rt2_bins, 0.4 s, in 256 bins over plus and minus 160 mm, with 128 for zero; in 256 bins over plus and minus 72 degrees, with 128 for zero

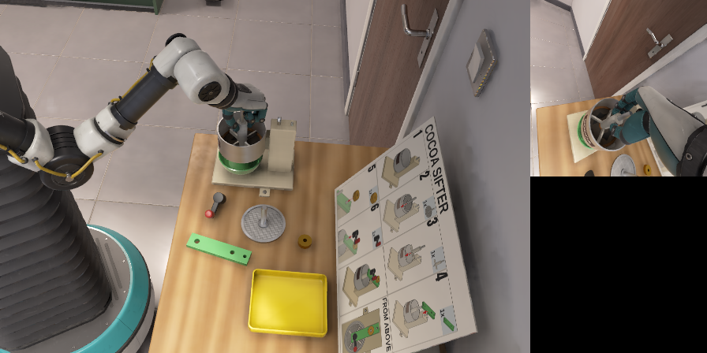R 554 -210 151, 0 0 -100, 97 26 0, 15, tips 15 32 123, 23 62 125, 6 62 124, -10 40 64, -21 39 58. Base. Camera 244 -880 924, 30 53 -79, 90 -44 4

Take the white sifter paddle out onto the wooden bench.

0 128 128 164 128 128 128 254 128 130 127 128 127 127 128 127 128 128 128 125 128 129 126 128 128 128
